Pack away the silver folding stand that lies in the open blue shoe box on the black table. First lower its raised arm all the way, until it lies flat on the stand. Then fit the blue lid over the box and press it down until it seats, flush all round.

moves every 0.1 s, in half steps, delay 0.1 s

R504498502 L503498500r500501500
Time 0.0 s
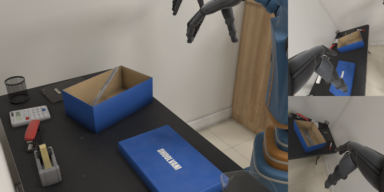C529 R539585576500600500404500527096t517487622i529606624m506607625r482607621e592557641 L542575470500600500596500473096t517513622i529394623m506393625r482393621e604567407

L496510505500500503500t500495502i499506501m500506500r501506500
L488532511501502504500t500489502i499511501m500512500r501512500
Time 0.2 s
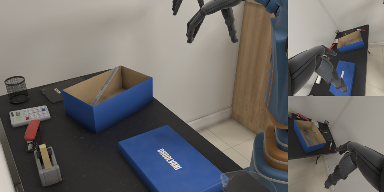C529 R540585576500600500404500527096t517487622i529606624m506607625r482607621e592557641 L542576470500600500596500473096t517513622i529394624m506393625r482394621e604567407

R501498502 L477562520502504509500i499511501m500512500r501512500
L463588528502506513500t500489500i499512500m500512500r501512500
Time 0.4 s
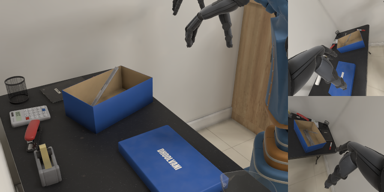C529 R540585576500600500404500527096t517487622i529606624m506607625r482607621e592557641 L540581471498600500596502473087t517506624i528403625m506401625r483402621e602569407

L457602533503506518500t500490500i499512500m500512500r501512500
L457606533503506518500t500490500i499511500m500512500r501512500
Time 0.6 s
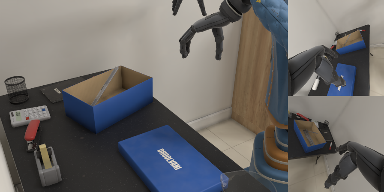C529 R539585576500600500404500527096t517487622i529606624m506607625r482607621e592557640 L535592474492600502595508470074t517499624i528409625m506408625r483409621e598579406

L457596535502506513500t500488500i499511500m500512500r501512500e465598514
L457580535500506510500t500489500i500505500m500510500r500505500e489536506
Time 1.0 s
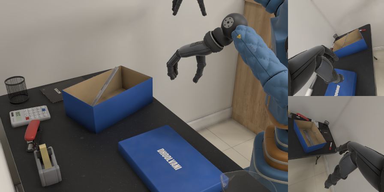C529 R540585576500600500404500527096t517487622i529606624m506607625r482607621e592557640 L524613482484599504593517466049t517486624i527421625m506422625r484420621e589600408

L463510528498504497500t500491499i499509499m500504499e437554543
L469502529496502495500t500499500i500502500m500502500r500502500e435546549
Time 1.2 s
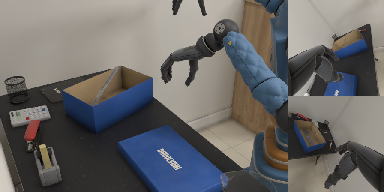C529 R539585576500600500404500527096t517487622i529606624m506607625r482607621e592556641 L519616486484599504592517465047t517486624i526422625m506422625r485423621e584606412

L470502530496502495500t500493499i500504500m500503500
L469502529498504497500t500501500i500498500m500499500
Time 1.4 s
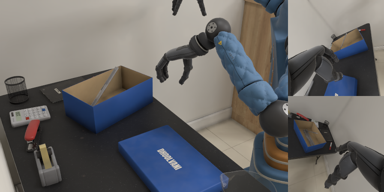C529 R539585576500600500404500527096t517487622i529606624m506607625r482607621e592557640 L516616489486599503592514464039t517481624i526426625m506425624r485424621e577611417

L451504542497506492500m500499500
L424506565495508486500i500498500e412512592
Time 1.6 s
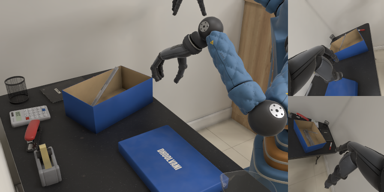C529 R539585576500600500404500527096t517487622i529606624m506607625r482607621e592556640 L512617492488599502592512462039t517481623i526426625m506425624r485424621e572613422

L406504581494508482500e405498610
L403504584492508483500
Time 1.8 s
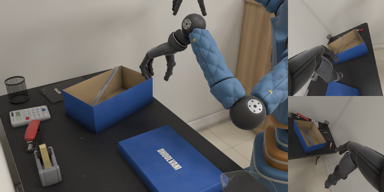C529 R539585576500600500404500527096t517487622i529606624m506607625r482607621e592556640 L502618500495600500591505459041t517482624i526425625m506424624r485424621e562615432

L408504580494510485500
L414504575494508485500
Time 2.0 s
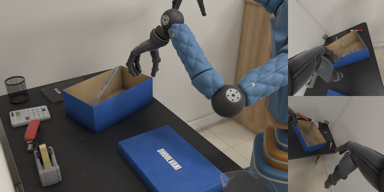C529 R539585576500600500404500527096t517487622i529606624m506607625r482607621e592557640 L491619510502600497589497455041t517482624i526424625m506424624r485424621e552613445

L419506569495506486500
L427508560496506491500
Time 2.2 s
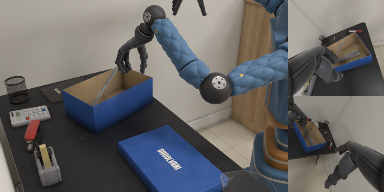C529 R539585576500600500404500527096t517487622i529606624m506607625r482607621e592556640 L482620518509599494588490453041t517482624i526424625m506424624r485424621e546610457

L434510552497506492500
L442518546498504494500
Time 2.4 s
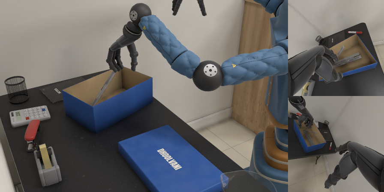C529 R539585576500600500404500527096t517487622i529606624m506607625r482607621e592556640 L474621524513599492586485451041t517482624i526424625m506424624r485424621e542605469

L449528541
L461532532
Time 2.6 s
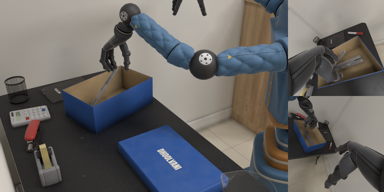C529 R539585576500600500404500527096t517487622i529606624m506607625r482607621e592556640 L468623530515598491585482450041t517482624i526424625m506424624r485424621e540600479

L473526521
L484516509
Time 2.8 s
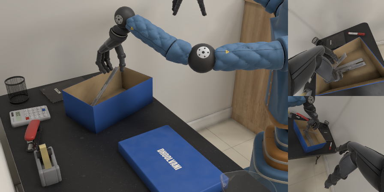C529 R539585576500600500404500527096t517487622i529606624m506607625r482607621e592556640 L464627533515598491585482450041t517482624i526424625m506424624r485424621e540598486

hold
L503498500500500500500
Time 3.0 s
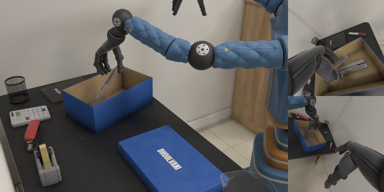C529 R539585576500600500404500527096t517487622i529606624m506607625r482607621e592556640 L462628534515598491585483450041t517482624i526424625m506424624r485424621e540597489

L504498499
hold
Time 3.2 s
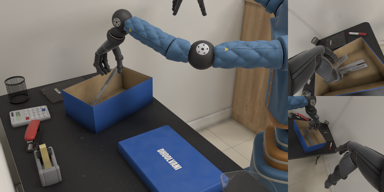C529 R539585576500600500404500527096t517487622i529606624m506607625r482607621e592556640 L462628534515598491585482450041t517482624i526424625m506424624r485424621e540596489

hold
hold
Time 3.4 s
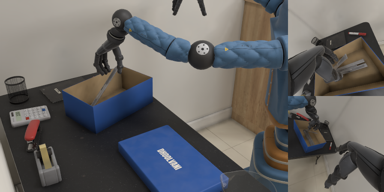C529 R539585576500600500404500527096t517487622i529606624m506607625r482607621e592556640 L462628534515598491585482450041t517482624i526424625m506424624r485424621e540596489

hold
hold
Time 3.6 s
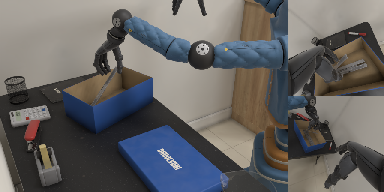C529 R539585576500600500404500527096t517487622i529606624m506607625r482607621e592556640 L462628534515598491585482450041t517482624i526424625m506424624r485424621e540596489

L507494500
hold
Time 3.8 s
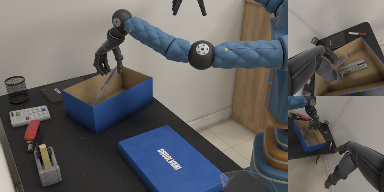C529 R539585576500600500404500527096t517487622i529606624m506607625r482607621e592556640 L462628534515598491585482450041t517482624i526424625m506424624r485424621e540596489

hold
hold
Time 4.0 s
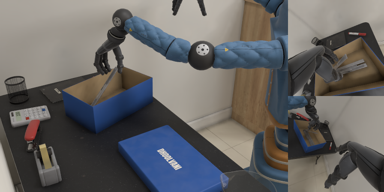C529 R539585576500600500404500527096t517487622i529606624m506607625r482607621e592556640 L462628534515598491585482450041t517482624i526424625m506424624r485424621e540597489

L511504504
L517514512
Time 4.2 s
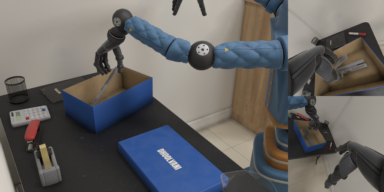C529 R539585576500600500404500527096t517487622i529606624m506607625r482607621e592556640 L462628534515598491585482450041t517482624i526424625m506424624r485424621e540597489

L524528522
L531538527
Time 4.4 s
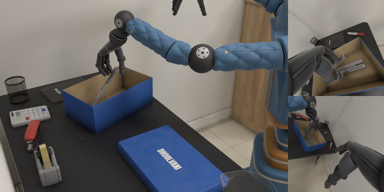C529 R539585576500600500404500527096t517487622i529606624m506607625r482607621e592556640 L464631536515598491585482450041t517482624i526424625m506424624r485424621e540599488

L532546529
L532550529502500499500
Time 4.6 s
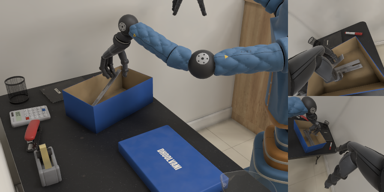C529 R539585576500600500404500527096t517487622i529606624m506607625r482607621e592556640 L467635539515598491585483450041t517482624i526424625m506424624r485424621e541603487

L531552527
L525554523
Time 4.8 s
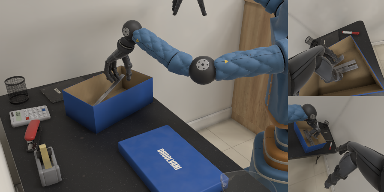C529 R539585576500600500404500527096t517487622i529606624m506607625r482607621e592556640 L471641542515598491585483450041t517482624i526424625m506424624r485424621e542608486

L520556520
L518558517
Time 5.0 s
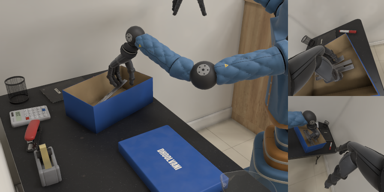C529 R539585576500600500404500527096t517487622i529606624m506607625r482607621e592556640 L473648544515598491585483450041t517482624i526425625m506424624r485424621e543613486

L514554512
L510548507
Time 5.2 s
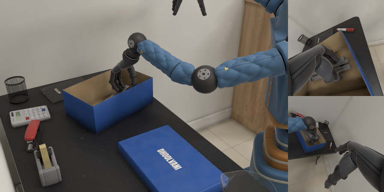C529 R539585576500600500404500527096t517487622i529606624m506607625r482607621e592556640 L474654546515598491585483450041t517482624i526425625m506424624r485424621e544617487

L508538504
L506528501i500499500
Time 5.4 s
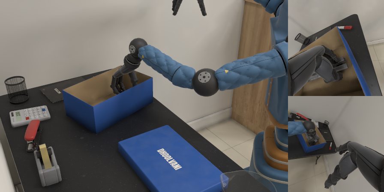C529 R539585576500600500404500527096t517487622i529606624m506607625r482607621e592556640 L475660547515598491585483450041t517482624i526425625m506424624r485424621e545620487

L504518499
L504510499
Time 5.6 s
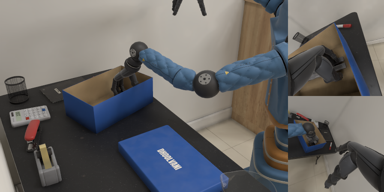C529 R540585576500600500404500527096t517487622i529606624m506607625r482607621e592556640 L475662547515599492585483450041t517482624i526425624m506424624r485424621e546622487

hold
Li500498501
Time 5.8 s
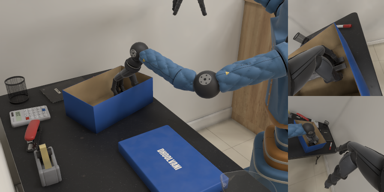C529 R540585576500600500404500527096t517487622i529606624m506607625r482607621e592556640 L475662547514599492585484450040t517482624i526426624m506424624r485424621e546622487

hold
Li500497501
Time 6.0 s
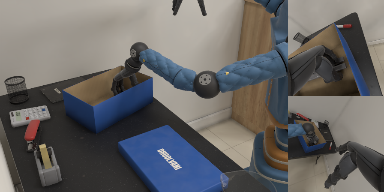C529 R540585576500600500404500527096t517487622i529606624m506607625r482607621e592556640 L475662547514599492585484450040t517482624i526426624m506424624r485424621e546622487

R503496500
R504488499e502496499 L506500498499500498500i500496501e504494512
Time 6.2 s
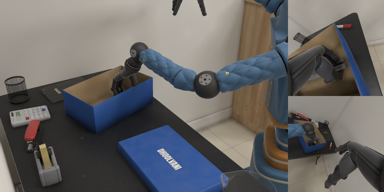C529 R540585576500600500404500527096t517487622i529606624m506607625r482607621e592557640 L475662547514599492585484450040t517482624i526426624m506424624r485424621e546622487

R504474499e505484496 L506484498e510482517
R506460498e509470496 L506464498i500496501e514464525
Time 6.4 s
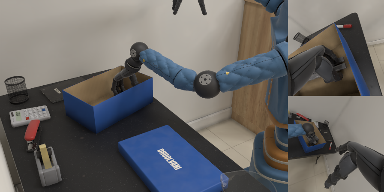C529 R540583576500600500404500527096t517487622i529606624m506607625r482607621e592556640 L475662547515599492585483450041t517482624i526425625m506424624r485424621e546622487

R506450498500500503500e511462494 L504446499498500501500i500499500e513450528
R504442499e512458493 L504438499i500502499e512444526
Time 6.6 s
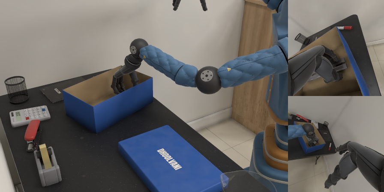C529 R540578576500600500404500527096t517487622i529606624m506607625r482607621e593552640 L475657547515599492585483450042t517482624i526422626m506424624r485424621e548618489

R503450500e510462493 L503448500e511446524
R503460500e508466494 L502458499e511448522
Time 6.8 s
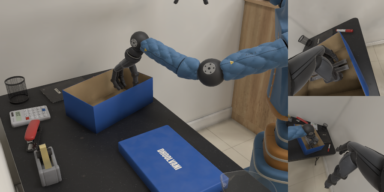C529 R540572576499600500404499527096t517487622i529606623m506607625r482607621e595547639 L476650547514599492585483450042t517482624i526424625m506424624r485424621e549613491

R500462500e508466494 L503460500e511448522
R503462500e508464494 L503462500e510446520
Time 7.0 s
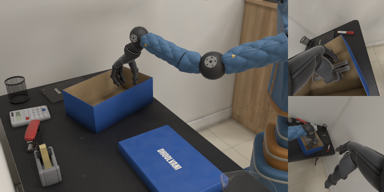C529 R540568576499600500404499527096t517487622i529606623m506607625r482607621e596543638 L475646547514599491585483450041t517482624i526424624m506424624r485424621e550607493

R503462500e508466494 L503462500e510446520
R500462500500500500500e506468495 L502460499e510446520
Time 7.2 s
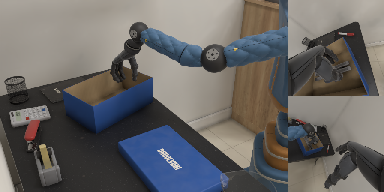C529 R540564576499600500404499527096t517487622i529606623m506607625r482607621e597538638 L475642547515599491585483450041t517482624i526424624m506424624r485424621e552602494

R502462499e505468494 L503462498e511446522
R503460500e506466495 L504460499e513442523
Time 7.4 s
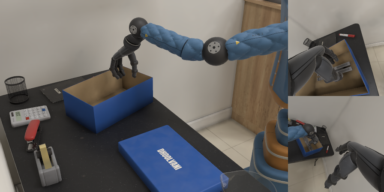C529 R540560576500600500404500527096t517487622i529606623m506607625r482607621e598534637 L475638547514599491585483450041t517482624i526424624m506424624r485424621e553596496

R503460500e506464495 L504460499e511436524
R500464500e506464495 L503464500500500500500e511432527
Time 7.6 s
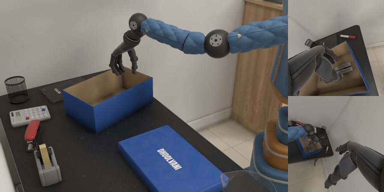C529 R540555576499600500404500527096t517487622i529606623m506607625r482607621e599530637 L475634547514599492585483450041t517482624i526424624m506424624r485424621e554590498

R500472500e505470496 L504474499e511434527
R500486500e502484499 L504486499e507456522
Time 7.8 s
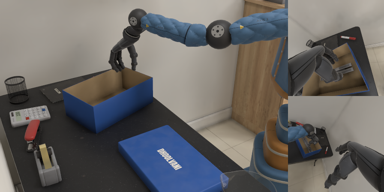C529 R540552576499600500404499527096t517487622i529606623m506607625r482607621e600526636 L475631547515599492585483450041t517482624i526424624m506424624r485424621e555583500

R501496502500500500500 L504494499500500500500e502480513
R501500502
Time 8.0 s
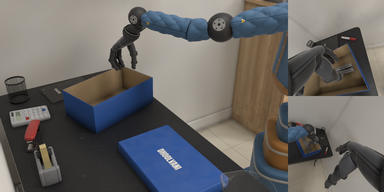C529 R540551576500600500404500527096t517487622i529606623m506607625r482607621e601523636 L475630547515598491585483450041t517482624i526424624m506424624r485424621e556578502

hold
R503494498500500500500
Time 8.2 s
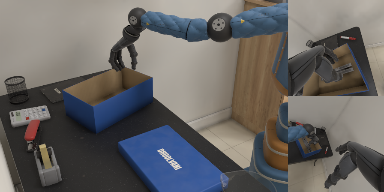C529 R539552576500600500404500527096t517487622i529606623m506607625r482607621e601524636 L475630547515598491585482450041t517482624i526424624m506424624r485424621e556578502

Lt500501500i500499500r500499500
R504496499 L509492486499506498500t500507500i501494500m500494500r499494500
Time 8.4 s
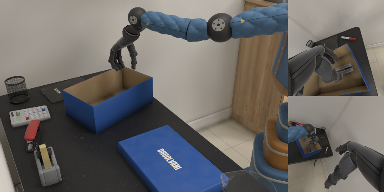C529 R539551576500600500404500527096t517487622i529606623m506607625r482607621e600524636 L475630547515598491585483450041t517482624i526424624m506424624r485424621e556578502

L516488468498516497500t500512500i501488500m500488500r499488500
L527484442494528495500t500514500i501487500m500487500r499487500
